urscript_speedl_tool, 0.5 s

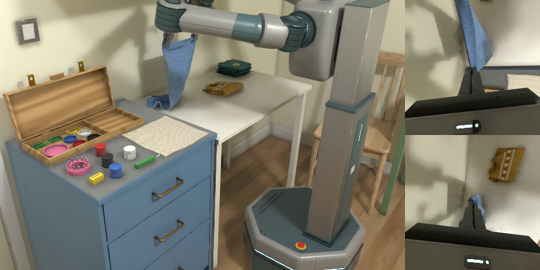R -33 468 1948, -29 93 23, 72 37 -58, 3. L -160 472 1791, -28 93 22, 72 36 -59, 5. Base. Camera 1548, 0 46 89, 100 -1 0

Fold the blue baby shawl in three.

speedl(in_tool([0.003, -0.055, -0.122, 0.20, 0.00, 0.01]), a=5) # right
rq_move(252) # right
speedl(in_tool([-0.001, -0.054, -0.122, 0.20, 0.01, 0.00]), a=5) # left
rq_move(255) # left
set_base([0.000, 0.000, 0.000])
